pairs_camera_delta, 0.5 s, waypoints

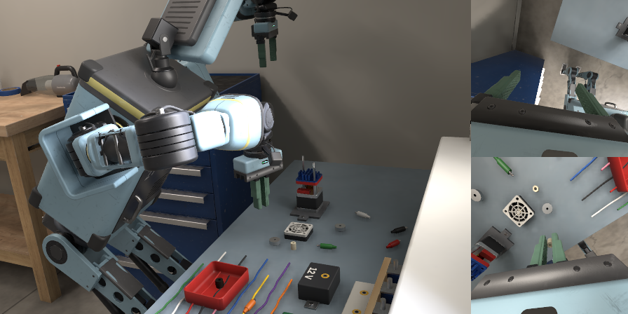R 61 107 1217, 8 94 32, -78 26 -57, 11. L 105 -310 1647, 9 94 33, -33 34 -88, 110. Base. Camera 599, -9 -94 -33

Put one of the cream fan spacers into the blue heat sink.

R: position x=+62 y=-101 z=+27 rotation rx=+0.8 ry=+9.5 rz=+3.4 grip=-4 | L: position x=+0 y=-1 z=+0 rotation rx=+0.0 ry=+0.0 rz=-0.1 | base forward=+0 left=+0 turn_left=+0.0
